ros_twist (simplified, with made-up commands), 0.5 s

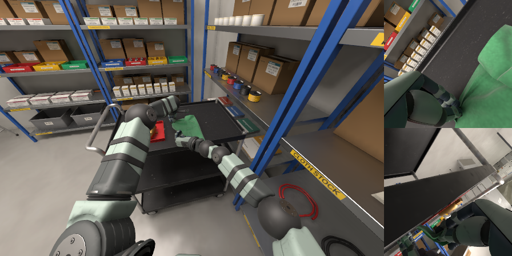R 529 361 902, 74 66 -12, -67 70 -25, 0, tips 11 38 105, 19 42 105, 1 41 106, -11 39 102. L 653 509 864, 2 2 -100, -70 -71 -3, 0, tips 12 -31 105, 17 -41 105, 4 -41 106, -11 -38 102. Head 32 39. Camera 127 47 1360, 66 41 -63, 52 -85 0

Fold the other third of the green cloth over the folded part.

right_twist: {linear: {x: 0.003, y: -0.003, z: 0.001}, angular: {x: 0.04, y: 0.03, z: 0.00}}
right_gripper: {position: 0.000}
right_thumb: {thumb_x: 0.000, thumb_y: 0.000, thumb_z: 0.000}
right_index: {index_x: 0.000, index_y: 0.000, index_z: 0.000}
right_middle: {middle_x: 0.000, middle_y: 0.000, middle_z: 0.000}
right_ring: {ring_x: 0.000, ring_y: 0.000, ring_z: 0.000}
left_twist: {linear: {x: 0.004, y: -0.005, z: 0.020}, angular: {x: 0.07, y: 0.03, z: -0.13}}
left_gripper: {position: 0.000}
left_thumb: {thumb_x: 0.000, thumb_y: -0.002, thumb_z: -0.001}
left_index: {index_x: -0.001, index_y: 0.002, index_z: 0.000}
left_middle: {middle_x: 0.000, middle_y: 0.000, middle_z: 0.000}
left_ring: {ring_x: 0.000, ring_y: 0.000, ring_z: 0.000}
head: {pan: 0.00, tilt: 0.00}
